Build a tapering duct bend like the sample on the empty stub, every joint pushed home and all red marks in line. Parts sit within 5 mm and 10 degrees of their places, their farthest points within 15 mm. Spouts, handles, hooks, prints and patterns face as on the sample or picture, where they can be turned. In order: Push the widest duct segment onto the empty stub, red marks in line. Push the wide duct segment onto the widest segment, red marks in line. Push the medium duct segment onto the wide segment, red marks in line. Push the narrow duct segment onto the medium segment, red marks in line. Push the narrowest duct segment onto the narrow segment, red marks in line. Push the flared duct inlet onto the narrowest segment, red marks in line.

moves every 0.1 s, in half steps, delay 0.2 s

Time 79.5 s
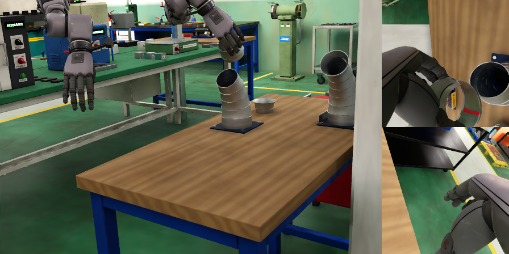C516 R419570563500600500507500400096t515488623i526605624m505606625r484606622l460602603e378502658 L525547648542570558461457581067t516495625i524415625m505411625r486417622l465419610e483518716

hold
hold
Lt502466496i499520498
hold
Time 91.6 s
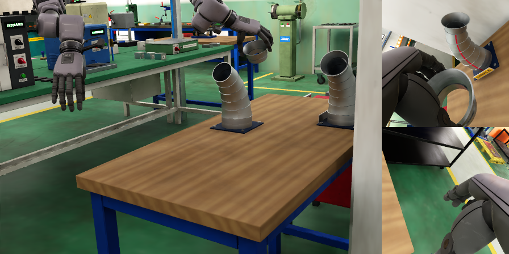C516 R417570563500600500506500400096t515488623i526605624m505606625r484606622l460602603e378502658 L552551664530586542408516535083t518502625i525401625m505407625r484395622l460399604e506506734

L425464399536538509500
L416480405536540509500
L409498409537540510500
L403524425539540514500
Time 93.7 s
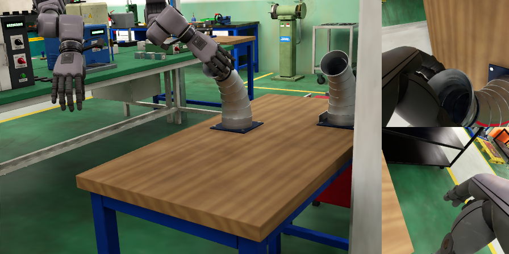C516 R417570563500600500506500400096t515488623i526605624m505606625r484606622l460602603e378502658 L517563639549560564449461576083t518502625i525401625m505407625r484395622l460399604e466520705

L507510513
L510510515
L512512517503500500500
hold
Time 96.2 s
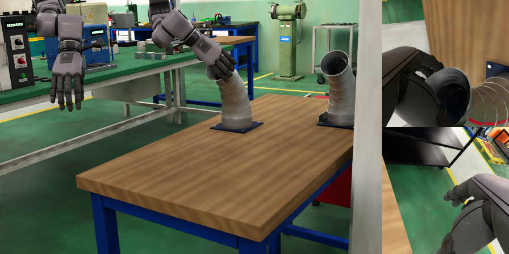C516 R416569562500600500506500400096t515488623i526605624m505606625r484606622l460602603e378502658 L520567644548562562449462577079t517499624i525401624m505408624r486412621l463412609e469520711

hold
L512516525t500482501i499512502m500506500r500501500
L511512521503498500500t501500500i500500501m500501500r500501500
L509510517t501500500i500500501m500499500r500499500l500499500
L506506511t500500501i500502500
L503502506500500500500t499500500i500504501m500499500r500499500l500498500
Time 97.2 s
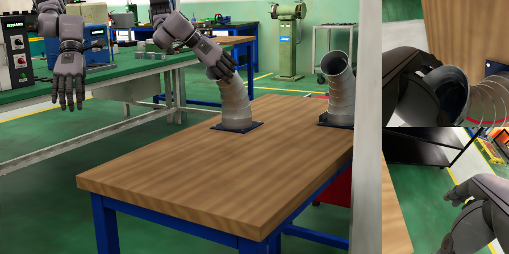C516 R417570563500600500506500400096t515488623i526605624m505606625r484606622l460602603e378502658 L520567645548562563448462577087t517502624i526394623m505406624r485410621l463410609e470520711

L499498499t498512497i500496499m500490500r499490499l498492496
L499498499t498513494i501493496m500491497r499490497l498490495
L497496497t499512494i501490494m500491495r499489495l497487492
L488484486t500508495i501487490m500490493r499488494l497486490
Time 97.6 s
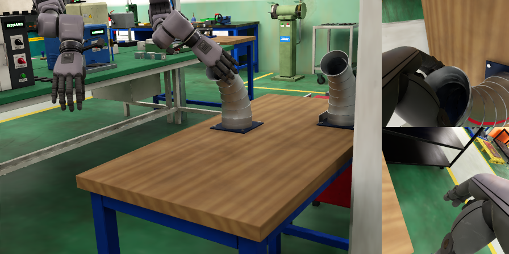C516 R417570563500600500506500400096t515488623i526605624m505606625r484606622l460602603e378502658 L520567644548562563448462577096t515516622i527388622m505392625r484394621l461402605e469520710

L478472471t501505498i502486489m500491494r499491495l498491493
L468460459497500500500i501495494r499495496
L466450454i500502500l499496497
L466436454i499505503r500499499
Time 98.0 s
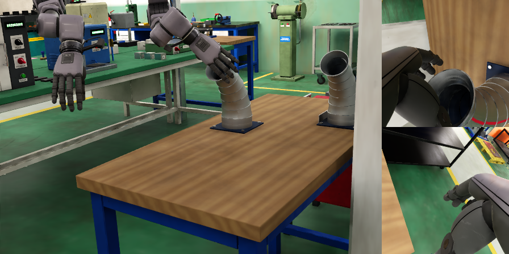C516 R417570563500600500506500400096t515488623i526605624m505606625r484606622l460602603e378502658 L518564641548562563448462577096t514526616i528377614m505382618r483381615l459390598e467520707

L467424456
L475430465l499497497
L482448478i500501501
L491472489
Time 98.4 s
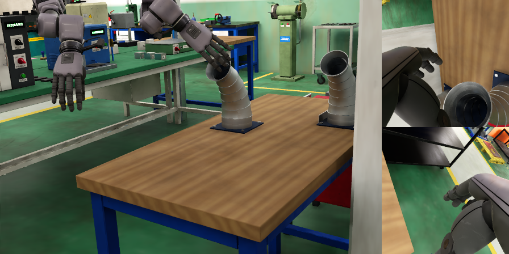C516 R417570563500600500506500400096t515488623i526605624m505606625r484606622l460602603e378502658 L510549631548563562448463577096t515528616i528379614m505379616r482379613l458386595e460519696

L496490496
hold
hold
hold
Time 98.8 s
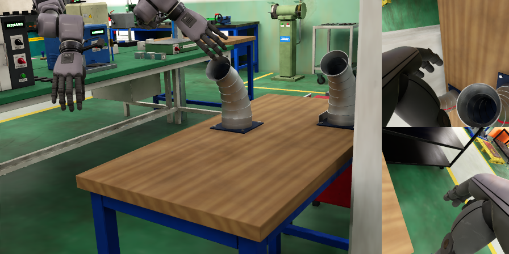C516 R417570563500600500506500400096t515488623i526605624m505606625r484606622l460602603e378502658 L508544629548562562448463577096t515528616i528380615m505379616r482379613l458386595e459518694

hold
hold
hold
hold
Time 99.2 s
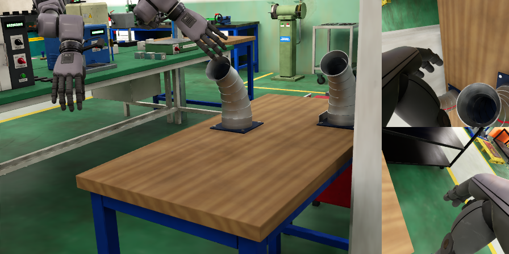C516 R417570563500600500506500400096t515488623i526605624m505606625r484606622l460602603e378502658 L508544629548562562448463577096t515528616i528380615m505379616r482379613l458386595e459518694

hold
hold
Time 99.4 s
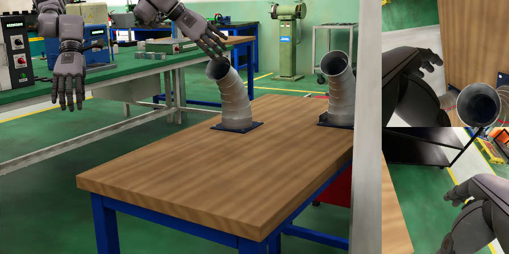C516 R417570563500600500506500400096t515488623i526605624m505606625r484606622l460602603e378502658 L508544629548562562448463577096t515528616i528380615m505379616r482379613l458386594e459518694

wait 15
Ll500499499
done
